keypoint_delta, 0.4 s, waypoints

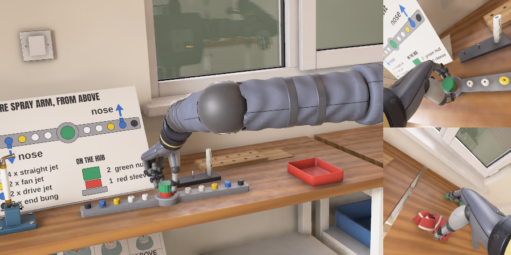R 660 262 1505, 0 100 0, -18 0 98, 96, tips 15 -12 123, 21 106 124, 4 106 125, -13 107 122, -28 104 102. L -91 468 1284, 0 100 -1, 62 0 -78, 48, tips 15 -15 124, 24 -78 125, 6 -78 126, -10 -41 62, -22 -40 56. Base. Camera 1314, -1 24 97, 100 6 0

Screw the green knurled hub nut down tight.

R500500500 L500471500496499504502499497t500500500i500500500m500500500r500500503l500500502 B500500500
